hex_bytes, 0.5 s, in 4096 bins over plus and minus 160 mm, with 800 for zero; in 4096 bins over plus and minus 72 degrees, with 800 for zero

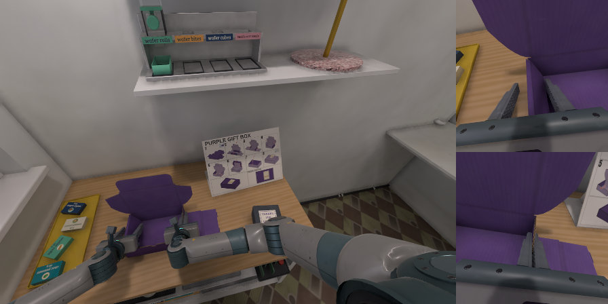R -204 796 428, -17 55 82, 98 -1 21, 3. L -425 795 364, -16 64 75, 98 -1 22, 64. Base. Camera 819, 0 67 74, 100 0 0

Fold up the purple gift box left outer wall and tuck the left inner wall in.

800800800800800800FFF8077FE7FC802804805F88800800800
